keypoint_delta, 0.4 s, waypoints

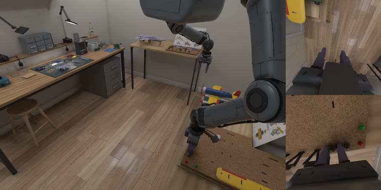R 257 673 538, 0 100 0, -49 0 -87, 27. L 497 544 1214, 0 100 0, -87 0 49, 48. Base. Camera 1534, 1 55 84, 100 -1 0

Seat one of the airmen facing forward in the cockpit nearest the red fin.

R500499500487500477513500524 L500500500 B500500500
